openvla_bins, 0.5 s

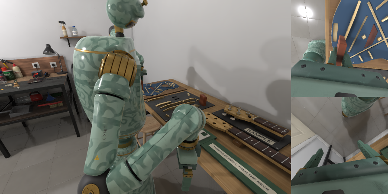R 126 249 462, 3 90 43, 8 -43 90, 110. L -45 -133 1247, 4 91 42, 94 -17 28, 16. Base. Camera 511, -4 -91 -42

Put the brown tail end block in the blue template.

128 128 128 128 128 128 255 105 140 149 127 112 119 0 128 128 128
